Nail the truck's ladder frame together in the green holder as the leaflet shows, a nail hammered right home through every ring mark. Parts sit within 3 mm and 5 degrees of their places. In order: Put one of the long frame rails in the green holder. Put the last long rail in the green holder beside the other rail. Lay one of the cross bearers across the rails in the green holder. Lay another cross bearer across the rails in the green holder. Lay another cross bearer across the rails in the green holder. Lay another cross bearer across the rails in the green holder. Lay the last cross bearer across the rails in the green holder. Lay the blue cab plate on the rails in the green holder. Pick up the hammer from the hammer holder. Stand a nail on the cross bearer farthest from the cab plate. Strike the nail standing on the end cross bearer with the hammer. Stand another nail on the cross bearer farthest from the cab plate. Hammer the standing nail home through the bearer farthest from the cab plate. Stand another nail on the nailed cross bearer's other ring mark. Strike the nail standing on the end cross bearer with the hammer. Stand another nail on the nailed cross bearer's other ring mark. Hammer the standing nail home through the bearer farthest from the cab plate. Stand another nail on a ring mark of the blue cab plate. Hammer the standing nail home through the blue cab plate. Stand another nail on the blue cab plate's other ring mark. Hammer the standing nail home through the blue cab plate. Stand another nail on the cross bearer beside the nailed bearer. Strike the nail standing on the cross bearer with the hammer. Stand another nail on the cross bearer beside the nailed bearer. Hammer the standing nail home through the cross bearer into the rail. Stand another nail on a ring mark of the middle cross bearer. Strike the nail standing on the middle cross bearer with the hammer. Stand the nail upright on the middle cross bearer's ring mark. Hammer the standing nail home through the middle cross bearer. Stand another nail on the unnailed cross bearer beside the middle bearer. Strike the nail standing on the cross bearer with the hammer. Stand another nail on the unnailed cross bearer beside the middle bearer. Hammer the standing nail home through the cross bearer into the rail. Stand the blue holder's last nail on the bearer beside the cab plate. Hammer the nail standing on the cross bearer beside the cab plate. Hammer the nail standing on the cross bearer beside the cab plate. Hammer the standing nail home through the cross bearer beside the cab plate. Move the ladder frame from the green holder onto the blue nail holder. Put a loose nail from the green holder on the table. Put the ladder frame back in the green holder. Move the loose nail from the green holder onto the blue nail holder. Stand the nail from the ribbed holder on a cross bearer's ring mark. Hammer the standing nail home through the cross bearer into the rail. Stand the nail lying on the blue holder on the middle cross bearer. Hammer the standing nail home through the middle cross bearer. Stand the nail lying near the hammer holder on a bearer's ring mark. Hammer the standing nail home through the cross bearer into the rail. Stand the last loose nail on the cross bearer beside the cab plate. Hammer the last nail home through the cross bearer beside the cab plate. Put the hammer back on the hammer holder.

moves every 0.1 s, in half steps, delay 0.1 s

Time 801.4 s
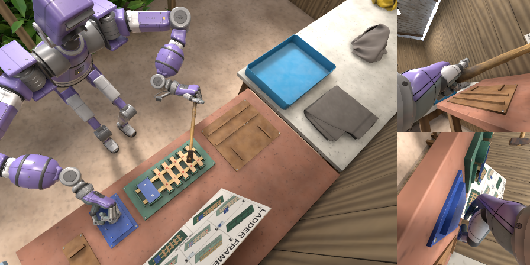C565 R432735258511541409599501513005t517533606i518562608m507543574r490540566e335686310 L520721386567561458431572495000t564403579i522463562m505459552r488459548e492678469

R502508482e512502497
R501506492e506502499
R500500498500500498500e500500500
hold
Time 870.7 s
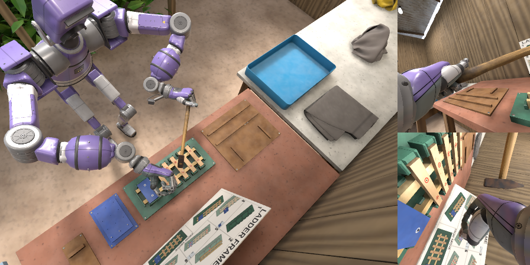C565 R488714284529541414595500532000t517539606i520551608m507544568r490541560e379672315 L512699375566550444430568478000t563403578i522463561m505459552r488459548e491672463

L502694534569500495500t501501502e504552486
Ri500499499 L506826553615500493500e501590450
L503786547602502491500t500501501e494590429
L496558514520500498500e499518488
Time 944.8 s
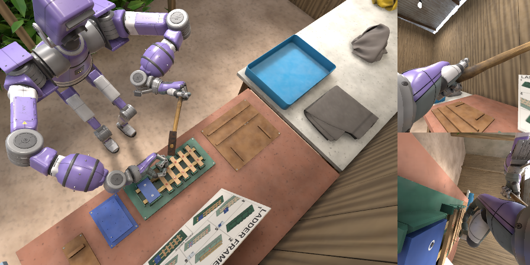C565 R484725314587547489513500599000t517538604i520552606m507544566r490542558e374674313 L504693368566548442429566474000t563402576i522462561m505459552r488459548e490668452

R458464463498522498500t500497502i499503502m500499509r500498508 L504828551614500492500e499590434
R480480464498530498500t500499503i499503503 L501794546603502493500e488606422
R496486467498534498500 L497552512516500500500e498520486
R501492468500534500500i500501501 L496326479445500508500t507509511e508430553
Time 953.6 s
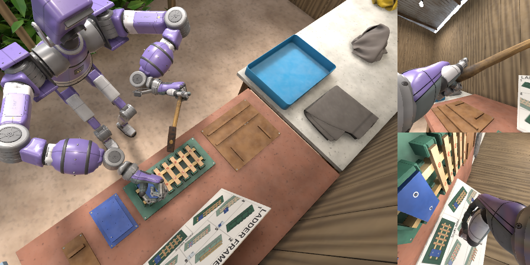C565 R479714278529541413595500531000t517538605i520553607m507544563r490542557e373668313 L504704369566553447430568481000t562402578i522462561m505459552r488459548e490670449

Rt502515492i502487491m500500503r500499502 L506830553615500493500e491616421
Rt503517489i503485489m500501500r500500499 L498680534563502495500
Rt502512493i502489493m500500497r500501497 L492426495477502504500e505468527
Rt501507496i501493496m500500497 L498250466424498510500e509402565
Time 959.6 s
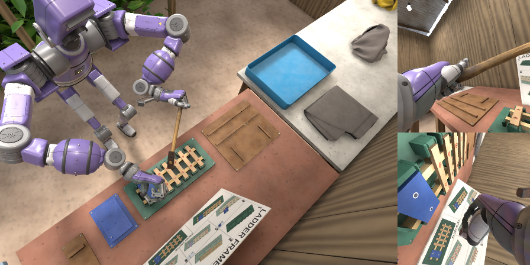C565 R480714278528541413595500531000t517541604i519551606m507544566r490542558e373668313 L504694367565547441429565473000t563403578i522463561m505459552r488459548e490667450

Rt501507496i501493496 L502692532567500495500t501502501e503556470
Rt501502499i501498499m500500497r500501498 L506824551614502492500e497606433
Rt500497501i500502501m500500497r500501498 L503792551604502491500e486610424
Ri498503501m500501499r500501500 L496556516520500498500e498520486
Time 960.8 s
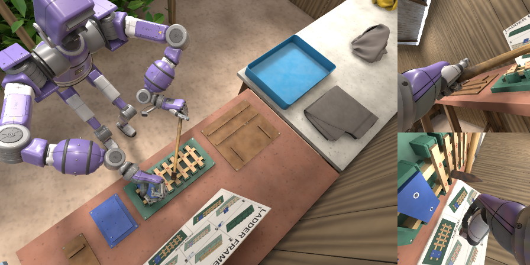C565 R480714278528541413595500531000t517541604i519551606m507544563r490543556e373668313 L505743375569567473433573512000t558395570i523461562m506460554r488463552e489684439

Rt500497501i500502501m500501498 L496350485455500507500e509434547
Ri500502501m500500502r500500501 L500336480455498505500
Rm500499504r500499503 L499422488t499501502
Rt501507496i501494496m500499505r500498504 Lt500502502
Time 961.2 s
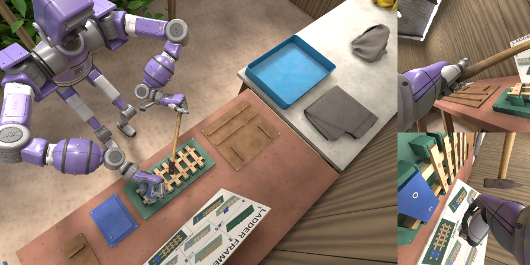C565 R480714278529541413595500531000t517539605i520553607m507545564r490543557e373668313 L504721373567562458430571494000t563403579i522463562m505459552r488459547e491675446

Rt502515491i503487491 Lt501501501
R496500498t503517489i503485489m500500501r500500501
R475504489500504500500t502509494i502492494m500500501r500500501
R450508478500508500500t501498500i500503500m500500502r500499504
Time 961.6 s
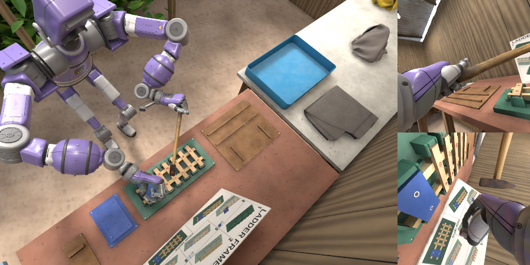C565 R478714277527541413595500530000t517541603i519551606m507544566r490542559e371668312 L504720372567562459431572495000t564403579i522463562m505459552r488459547e490674446

R425514468500510500500t500490503i499511502m499499508r500498507
R410516460500512500500t500489504i499512503r500499505e427508488 L498496502494500501500
R402518457500512500500t500491502i499509502r500500503e420506491
R404516459500512500500t500497501 L500498500
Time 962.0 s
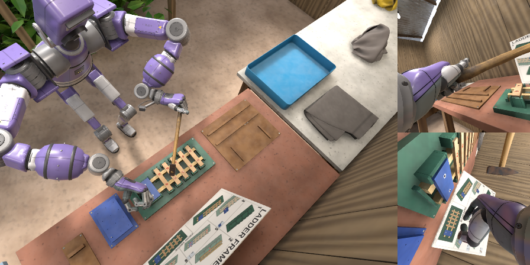C565 R459717268520541411597500522006t517531606i518563608m506543574r490540565e356670310 L504720372567562458431572495000t564404579i522463562m505459552r488459547e490674446

R404520457500512500500
R408524458500512500500t500501500
R426542456500510500500
R452558459500508500500
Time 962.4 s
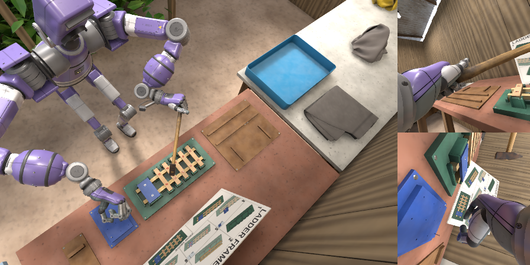C565 R440723259513541410599500514007t517531606i518564608m506543574r490540566e341675309 L504720372567561458431572495000t564404579i522463562m505459552r488459547e490674446

R477560469t500501500e502522498
R492548479e512516497
R501524490e512512497
Re506506499
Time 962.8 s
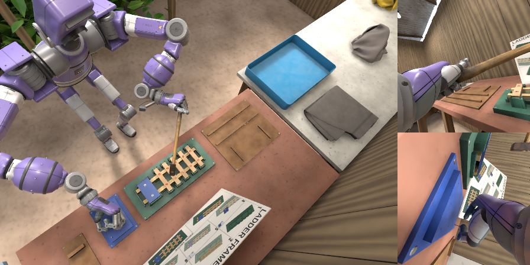C565 R437734254511541409599500512006t518532606i518564608m506543574r490540566e342680309 L504720372567562458431572495000t564404579i522463562m505459552r488459547e491674446

hold
hold
R501506488
R503510476
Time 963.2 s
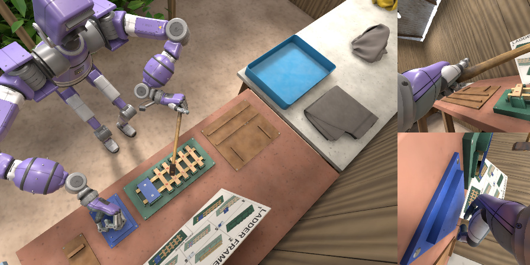C565 R437734253511541409599500512006t518532606i518564608m506543574r490540566e343680309 L504720372567562458431572495000t564404579i522463562m505459552r488459547e491674446

R503512472500500502500
R503512476
R504506486
hold
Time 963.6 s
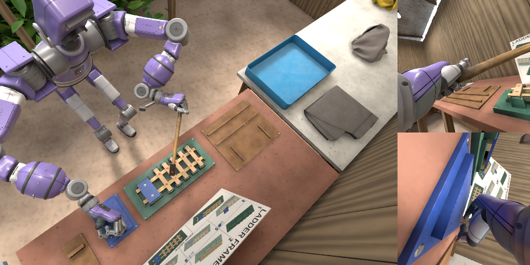C565 R438736248511541409599501512006t518532606i518564608m506543574r490540566e345681309 L504720372567562458431572495000t564404579i522463562m505459552r488459547e491674446

R500500500
Rt500501500
Rt500504500i500498500
hold
Ri500498500
Ri500497500
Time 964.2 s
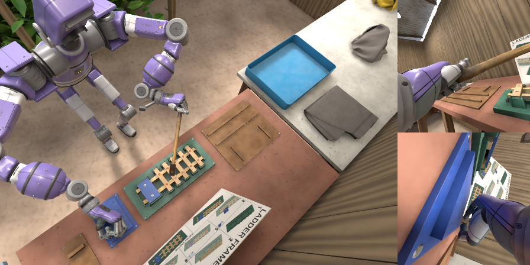C565 R438736248511541409599501512002t518536606i518562608m506543574r490540566e345681309 L504720372567562458431572495000t564404579i522463562m505459552r488459547e491674446

Rt500501500
Rt500496500
Ri500497500
hold
Ri500497500
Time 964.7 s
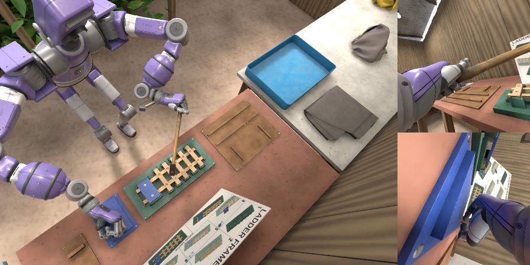C565 R438736248511541409599501512003t518533606i518559608m506543574r490540566e345681309 L504720372567562458431572495000t564404579i522463562m505459552r488459547e491674446

Ri501497500
hold
Ri500497500
Rt500501500i499501500
Rt500504499i500499498m500501499r500500499
Rt500502500i500499500m500501500r500500501
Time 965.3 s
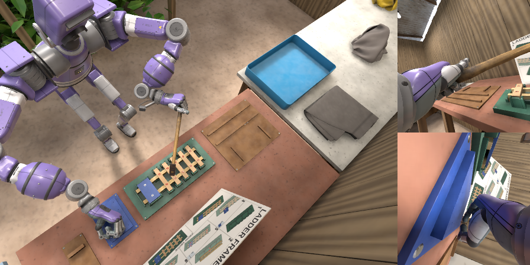C565 R438736248511541409599501512001t518534606i519556608m506543574r490540566e345681309 L504720372567562458431572495000t564404579i522463562m505459552r488459547e491674446

Rt500505500i501498500
Rr500500501
Rt500504500
Rt500503500i500499500
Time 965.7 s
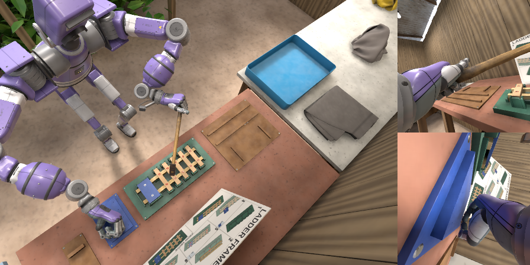C565 R438736248511541409599501512000t518538606i520554608m506544574r490540566e345681309 L504720372567562458431572495000t564404579i522463562m505459552r488459547e491674446

Rt500504500
Rt500504500
Rt500500499i500500499
Rt500502498i500497498m500500498r500500497
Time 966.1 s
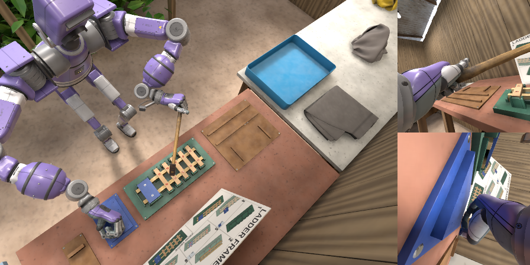C565 R438736248511541409599501512000t518542606i519554608m506544574r490540566e345681309 L504720372567562458431572495000t564404579i522463562m505459552r488459547e491674446

Rt500501499m500500497
Rt500501500r500500497
Rm500500497r500500497
Rm500500497
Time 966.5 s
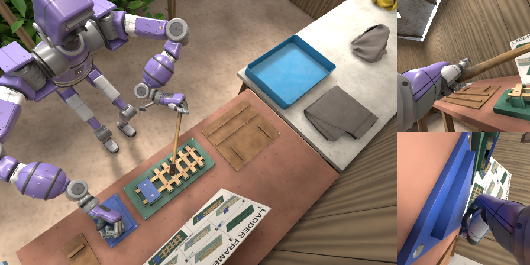C565 R438736248511541409599501512000t517541606i519553607m506544571r490540563e345681309 L504720372567562458431572495000t564404579i522463562m505459552r488459547e491674446

R500496500t500501499r500501498
R500490500i500497499m500500498r500501498
R500488500
R500486500
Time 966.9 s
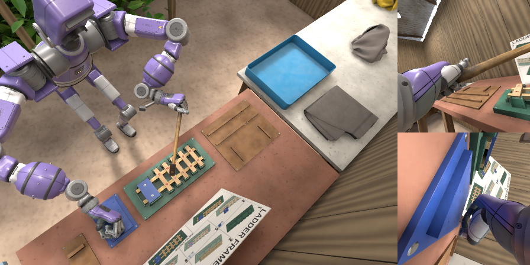C565 R438735248511541409599501512000t517541606i519552608m506544568r490541560e345680309 L504720372567562458431572495000t564404579i522463562m505459552r488459547e491674446

R500488500t501503499m500500499
R500490500
R500492500r500500499
hold
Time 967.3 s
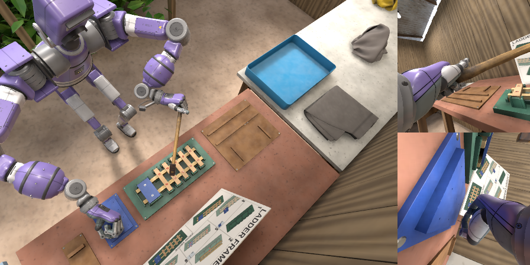C565 R438732248511541409599501512000t518541606i519552608m506544567r490541560e345679309 L504720372567562458431572495000t564404579i522463562m505459552r488459547e491674446

hold
hold
R500478500 L500498498498504514500
R502456502 L503496494501508528500
R515448512500498500500 L505492494504510541500e501472544
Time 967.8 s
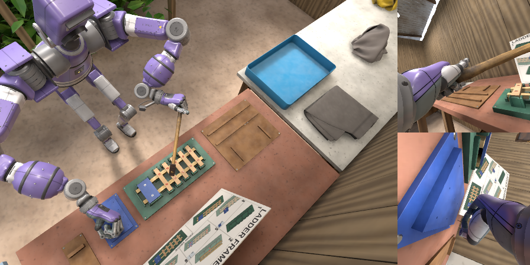C565 R438729248511541409599501512000t518541606i519552608m506544567r490541559e344677309 L504720372562566458426567497000t564404579i522463561m505459552r488459547e491673450

R532452524502494500500 L503494492507510547500
R556462538500490500500e528484499 L503494490508512551500
R573474548500488500500 L505496490508514551500
R580480555500488500500 L505494490506514551500
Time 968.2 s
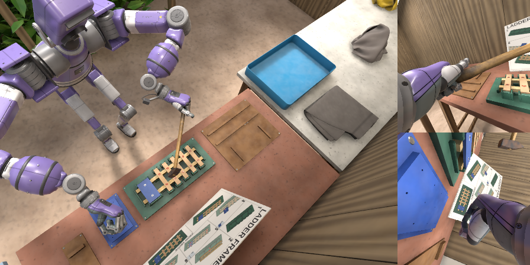C565 R447720254516541410598500518000t518541606i519552608m506544567r490541559e349672309 L504721370532586461408538508000t564403579i522463562m505459552r488459547e491667459

R580480555500488500500 L505496490506512551500
R577482553500486500500 L507494491506512551500
R571482548500486500500 L507496489506512551500
R554486536500490500500e542486507 L507498489506512551500e499500506
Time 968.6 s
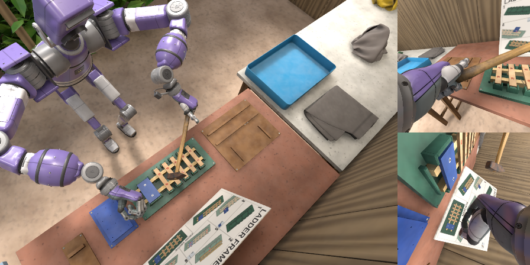C565 R465716266524541412596501527000t518541606i519552608m506544567r490541559e361670310 L504720368495594467402501518000t564403579i522462562m505459552r488459547e490665463

R539490526500494498500e531486507 L505500489506512551500e500498482
R519494514e516496502 L505498489508512551500e501504472
R506496505500498500500 L506498487507512549500e504518462
L503504488505512547500
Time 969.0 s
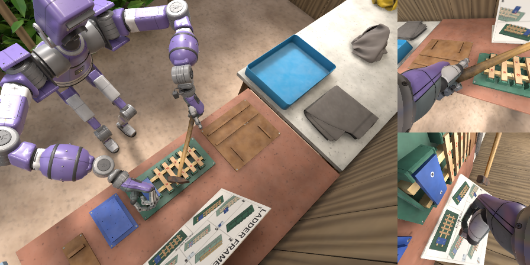C565 R472714271528541413595500531000t518541606i519552608m506544567r490541559e365668311 L504720366457588477411463524000t564403579i522462563m505459552r488459547e490666457

L503502490505512545500
L503500492502510534500
R498500500 L501500494499506524500
L500500498499502512500
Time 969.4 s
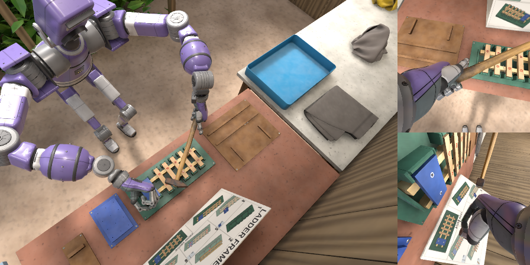C565 R472714271528541413595500531000t518541606i519552608m506544567r490541559e365668311 L504721364432572486427437528000t564403579i522462563m505459552r488459547e490671448

hold
hold
hold
hold
L502500500
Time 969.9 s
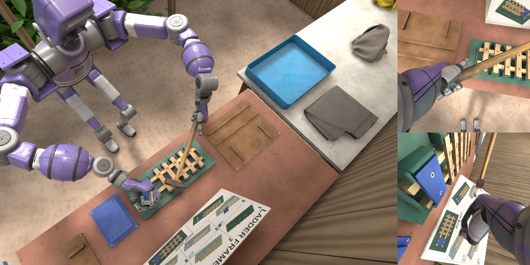C565 R472714271529541413595500531000t518541606i519552608m506544567r490541559e365668311 L503721364430571487429435527000t564403578i522462563m505459552r488459547e490671447

L504500500
hold
hold
hold
R506504521494494495500 L512508497498500498500
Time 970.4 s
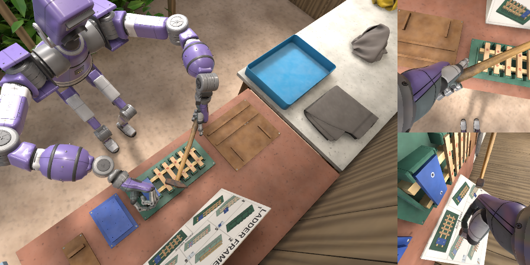C565 R472714271529541413595500531000t518541606i519552608m506544567r490541559e365668311 L504721364430571487429435527000t564403578i522462563m505459552r488459547e490671447

R511510545489486493500 L523516494500498496500
R515514564485478488500t500503498m500500499 L519512496
R520514577481474486500t500504498i501497499
R521516581480472484500r500501499
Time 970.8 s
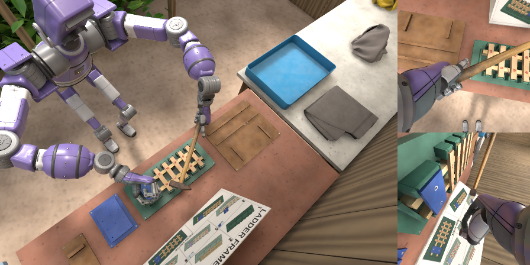C565 R475716282541532414590498543000t517541606i519552608m506544567r490541559e362677309 L507723363432572488428436525000t564403578i522462563m505459552r488459547e490672444

R524518577479474486500m500500499e500552500
R528526555485480488500t500504497i500497498e516544504
R536532538491486493500m500500499r500500499
R532536518
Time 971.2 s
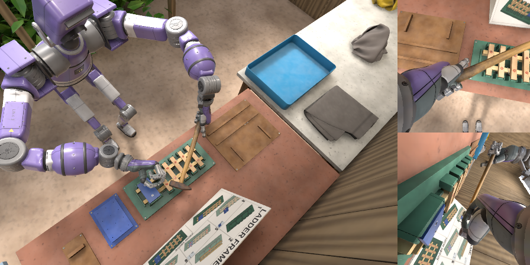C565 R481720296557517420582496557000t517541606i519552608m506544566r490542558e365687310 L507723363432572488428436525000t564403578i522462563m505459552r488459547e490672444

R525530507498498498500 L500498500
R512518501
hold
hold
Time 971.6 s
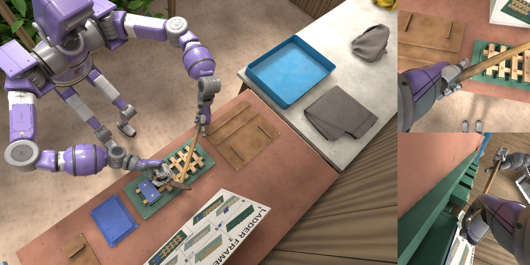C565 R486726298559515420581495559000t517541606i519552608m506544565r490542557e368692311 L507723363432572488428436525000t564403578i522462563m505459552r488459547e490672444

hold
R500504500
R500508500
R502510500t500503498r500500501
R500510500m500500501
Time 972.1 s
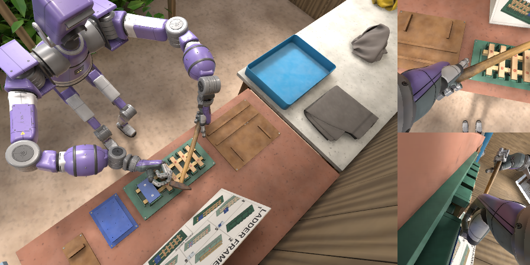C565 R486727298559515420581495559000t517541606i519552608m506544565r490542557e369693311 L507723363432572488428436525000t564403578i522462563m505459552r488459547e490672444

R500512502
R500514500t501503498i500498499r500500501
hold
Rm500500501
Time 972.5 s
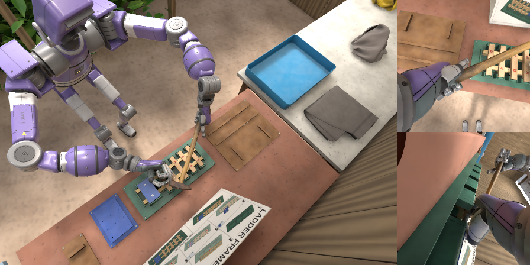C565 R486728298559515420581495559000t516541606i519552608m506544566r490542559e369694312 L507723363432572488428436525000t564403578i522462563m505459552r488459547e490672444

hold
R498502500
Rt502502499
hold
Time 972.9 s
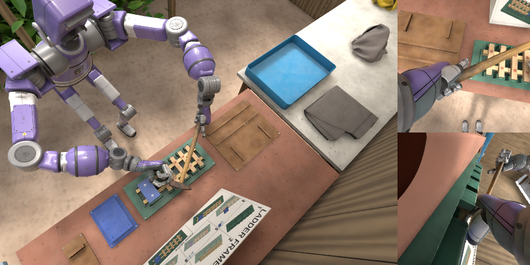C565 R486729298559515420581495559000t516541606i519552608m506544567r490542559e369694312 L507723363432572488428436525000t564403578i522462563m505459552r488459547e490672444

hold
Rt501502499i501497498 L488510503
L475520507
Rr500499501 L473522509496500502500
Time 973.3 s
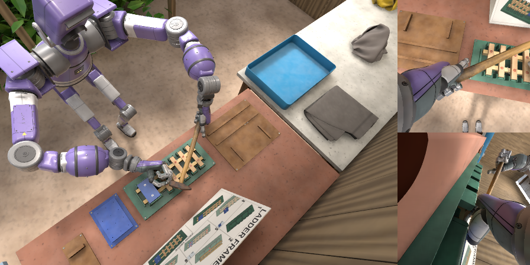C565 R486729298559515420581495559000t517541606i519552608m506544567r490542559e369694312 L505725364432572488428436526000t564403578i522462563m505459552r488459547e490673447

L479516508
L488514503
L496512502498500500500
L502508500500500498500
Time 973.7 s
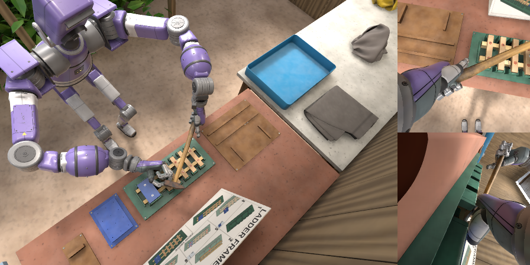C565 R486729298559515420581495559000t517541606i520552608m506544567r490541560e369694312 L501729365432572488428436525000t564403578i522462563m506459552r488459547e491674449

L502502500500500496500
L500500500
L500500500498500498500
hold
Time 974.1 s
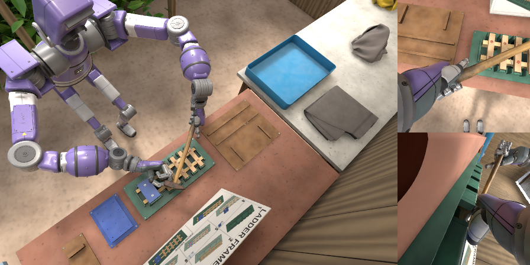C565 R486729298559515420581495559000t517541606i520552608m506544567r490541560e369694312 L502730365433574489426437524000t564403578i522462562m505459552r488459547e491674448

L500500500500500500500
hold
hold
hold
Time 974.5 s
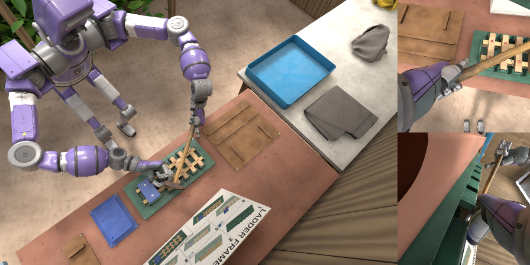C565 R486729298559515420581495559000t517541606i520552608m506544567r490541560e369694312 L502730365433574490426437524000t564403578i522462562m505459552r488459547e491674448

hold
hold
L498500500
hold
hold
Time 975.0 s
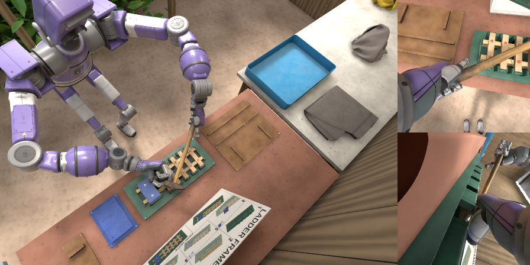C565 R486729298559515420581495559000t517541606i520552608m506544567r490541560e369694312 L501730365433574490426437524000t564403578i522462562m505459552r488459547e491674448

hold
Rt501501500i500500499m500500504r500500503
Rt500499500i499501500m500499505r500499504
Rt500493501i499507500m500500505r500499505
Rt500490502i499510500
